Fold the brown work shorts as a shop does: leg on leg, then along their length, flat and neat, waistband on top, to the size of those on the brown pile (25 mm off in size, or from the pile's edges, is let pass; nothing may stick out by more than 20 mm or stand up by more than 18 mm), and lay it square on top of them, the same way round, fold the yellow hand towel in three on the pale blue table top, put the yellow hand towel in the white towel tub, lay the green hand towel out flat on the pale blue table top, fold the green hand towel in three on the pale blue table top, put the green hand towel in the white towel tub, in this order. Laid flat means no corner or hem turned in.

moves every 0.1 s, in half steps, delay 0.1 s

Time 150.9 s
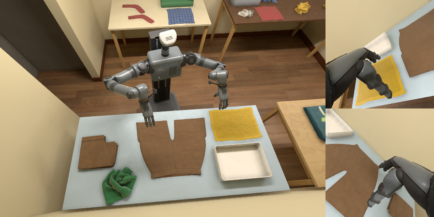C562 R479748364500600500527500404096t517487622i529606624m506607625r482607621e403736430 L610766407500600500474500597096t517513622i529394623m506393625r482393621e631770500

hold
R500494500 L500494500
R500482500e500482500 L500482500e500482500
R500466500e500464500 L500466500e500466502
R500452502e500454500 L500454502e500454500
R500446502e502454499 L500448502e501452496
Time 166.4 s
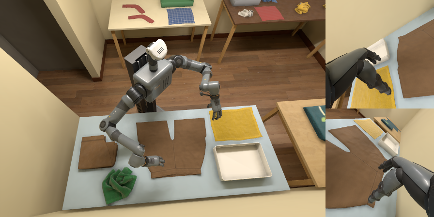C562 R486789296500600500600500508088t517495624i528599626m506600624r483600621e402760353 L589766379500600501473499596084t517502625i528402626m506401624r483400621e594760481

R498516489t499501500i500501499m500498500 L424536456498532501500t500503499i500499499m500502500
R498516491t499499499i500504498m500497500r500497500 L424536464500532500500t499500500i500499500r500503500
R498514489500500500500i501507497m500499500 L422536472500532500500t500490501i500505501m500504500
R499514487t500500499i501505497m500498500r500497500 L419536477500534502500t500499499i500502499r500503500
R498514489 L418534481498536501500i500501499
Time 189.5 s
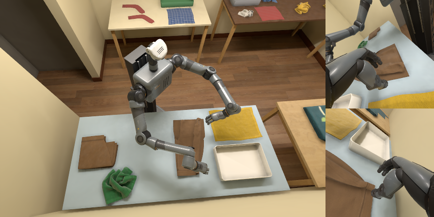C562 R566801288499600500598501482057t517510624i527583625m506583625r484583621e466766334 L601798382483598499595517525052t516488624i527419625m506419625r484419621e596747464

R500500500500500498500 L496500499
Rt500501500 L492500500499502498500t501499500
R498502500499498496500 L485500501499504494500
R496502499499498496500r500499500 L479500501500506492500r500501500
R495504497499498494500i500499500m500499500 L473502502498508489500t500499500i500501500m500501500
R493504496499496494500t500501500i500498500m500498500r500498500 L469504501499510487500i500500501m500501500
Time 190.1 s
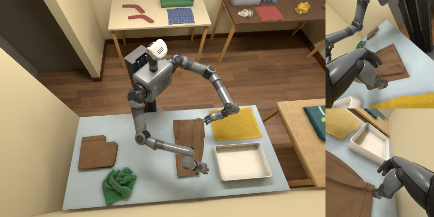C562 R566801288502600500599498483056t517511624i527583625m506583625r484583621e465767334 L597798382487599499597513522051t517487624i527419625m506419625r484420621e597747466

R493506496500496492500t500505500m500499500r500499500 L465504502499510485500t500495500i500502500
R493506496500496492500t500502500i500498500m500498500r500498500 L463504502499510485500t500499500m500501500r500501500e503494513
R492508498500496492500t500505500i500497500m500498500r500499500 L465506502498512483500t500496500i500503500m500502500e504490509
R492510498498496489500t500501500i500498500m500498500r500498500 L465508502498512483500t500501500i500501500m500501500r500502500
R493510496498496489500t500504500i500498500 L465508502499512485500t500501500m500501500
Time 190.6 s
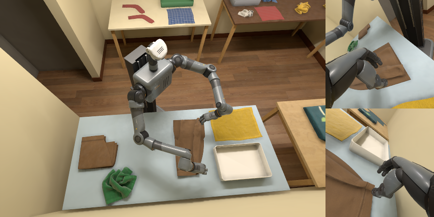C562 R564803287510599500599490487049t517515624i527580625m506581625r484581621e461770335 L588800382502600498599498512046t517484624i526422625m506421625r485421621e597746469

R493510496500496492500t500499500i500499500r500498500 L467510503499512485500t499500500i500501500
R495510497500496492500t500499500m500499500 L469510501498512483500t500499500m500501500
R495512497500496492500t500499500i500499500m500498500 L470512503498510483500t500499500r500501500
R497512497500496492500t500504500i500498500m500499500r500499500 L472512504497510485500t500496500i500502500m500502500
R496512499500496492500t500501500m500498500r500498500 L475514502499512485500t501500500i500501500m500501500r500502500
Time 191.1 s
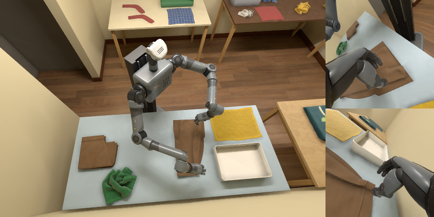C562 R563806286519598500598481491047t517515624i526578625m506579625r485579621e458772337 L580803383517598495599483501044t517484624i526423625m506422625r485422621e598746470

R496514499498496491500t500504500i500497500 L477514503500512484500t500496500i500503500m500501500
R497514497498498489500t500501500i500499500m500498500 L477514503498512483500t500499500i500501500
R497514497500498490500t499500500r500499500 L479514503497510485500t499500500m500501500
R496514499500496490500t500499500i500499500r500499500 L481514504499510487500t500501500m500501500r500501500
R496516499499496487500i500499500m500499500 L481518504501510488500m500501500
